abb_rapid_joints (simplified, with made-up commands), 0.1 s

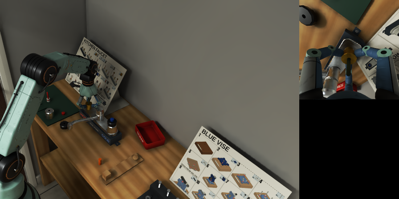R joints -20 25 90 -4 57 22, 484 180 81, -1 0 -100, 100 0 -1, 30, tips 0 -23 131, 19 11 132, -20 11 131. Torso joints 254. Base. Camera -189 -810 1125, 59 50 -63, 71 -70 11
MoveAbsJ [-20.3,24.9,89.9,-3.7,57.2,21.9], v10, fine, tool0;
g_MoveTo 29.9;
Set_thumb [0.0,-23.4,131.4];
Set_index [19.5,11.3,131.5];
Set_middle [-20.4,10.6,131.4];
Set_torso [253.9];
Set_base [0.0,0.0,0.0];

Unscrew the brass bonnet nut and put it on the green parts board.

MoveAbsJ [-20.4,24.8,89.8,-3.9,57.3,-5.0], v10, fine, tool0;
g_MoveTo 15.0;
Set_thumb [0.0,-16.3,127.5];
Set_index [9.1,4.8,124.4];
Set_middle [-8.8,5.3,124.8];
Set_base [-0.2,0.2,0.0];
